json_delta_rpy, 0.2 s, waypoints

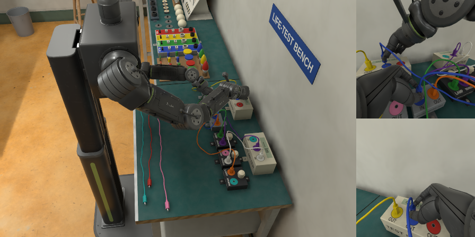R 576 171 108, 0 65 -76, 100 0 0, 2, tips 12 30 104, 14 51 105, 5 38 53, -9 36 47, -18 35 43. L 452 101 67, -1 -66 -75, -100 0 0, 3, tips 13 -28 104, 13 -50 106, 6 -38 52, -8 -36 47, -18 -35 42. Base. Camera 157 -894 1050, 8 70 -71, 99 -12 0

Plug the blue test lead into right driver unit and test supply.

{"right": {"position": {"x": -1.1, "y": -1.0, "z": 0.1}, "grip": 0.00, "thumb": {"thumb_x": 0.8, "thumb_y": 10.7, "thumb_z": -3.1}, "index": {"index_x": 1.4, "index_y": -10.6, "index_z": -3.3}, "middle": {"middle_x": 0.0, "middle_y": 0.1, "middle_z": 0.0}, "ring": {"ring_x": -0.2, "ring_y": 0.2, "ring_z": -0.3}, "little": {"little_x": 0.5, "little_y": -0.8, "little_z": 0.6}}, "left": {"position": {"x": -0.9, "y": -0.7, "z": 0.8}, "grip": 0.00, "thumb": {"thumb_x": 1.1, "thumb_y": -11.9, "thumb_z": -3.4}, "index": {"index_x": 1.6, "index_y": 11.4, "index_z": -3.9}, "middle": {"middle_x": 0.0, "middle_y": 0.0, "middle_z": -0.1}, "ring": {"ring_x": -0.1, "ring_y": 0.7, "ring_z": -0.3}, "little": {"little_x": 0.3, "little_y": 0.0, "little_z": 0.0}}, "base": {"forward": 0.0, "left": 0.1, "turn_left": 0.0}}
